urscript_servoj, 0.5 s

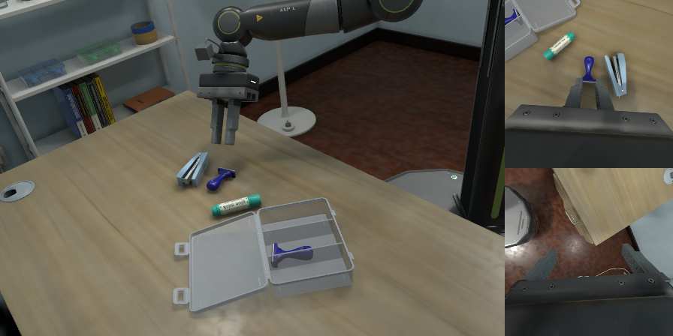R joints 43 -13 82 10 -109 90, 596 4 303, 13 33 -94, 91 33 25, 110. L joints 18 8 69 -27 -79 68, 540 390 72, 16 56 -81, 89 -44 -12, 21. Torso joints 852. Camera 355 1134 515, 15 -81 -56, -99 -9 -14
servoj([0.7477, -0.2282, 1.4236, 0.1757, -1.9039, 1.5737]) # right
rq_move(0) # right
servoj([0.3191, 0.1401, 1.2046, -0.4656, -1.3766, 1.1834]) # left
rq_move(206) # left
set_torso([0.852])

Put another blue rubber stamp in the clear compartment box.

servoj([0.7490, -0.2274, 1.4214, 0.1763, -1.9029, 1.5739]) # right
servoj([0.3489, 0.1726, 1.0597, -0.4440, -1.2678, 1.2241]) # left
